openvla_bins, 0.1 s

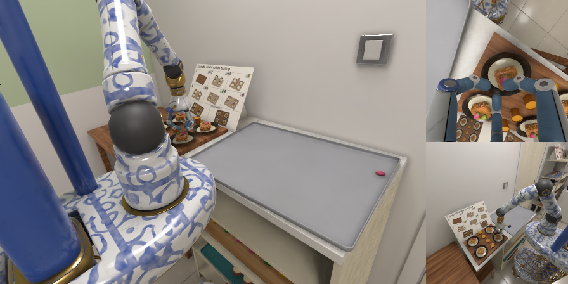R -120 -56 964, 11 88 47, -68 -28 68, 23, tips 0 -20 132, 17 10 132, -17 10 132. Base. Camera 460, -11 -88 -46

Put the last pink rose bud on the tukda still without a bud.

133 129 125 128 130 128 42 128 128 128 128 128 128 128 128 128 128 128 128
